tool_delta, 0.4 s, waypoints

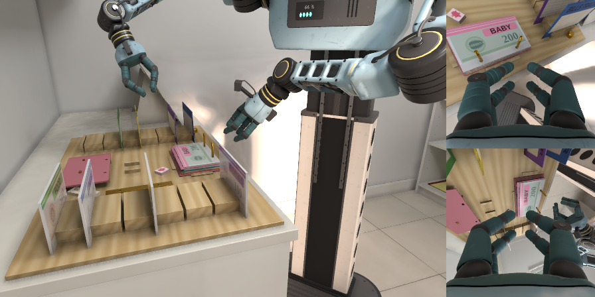R -215 139 874, 42 86 -28, 89 -34 30, 15, tips 19 -16 131, 19 16 131, -19 16 131, -19 -16 131. L 26 254 839, -62 71 33, 20 -25 95, 19, tips 19 18 131, 19 -18 131, -19 -18 131, -19 18 131. Base. Camera 1140, -1 34 94, 100 2 0

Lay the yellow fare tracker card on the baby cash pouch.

R576471471530493487500t500500500i500500500m500501500r500499500 L500500500500500500501t500500500i500500500m500500500r500500499 B500500500
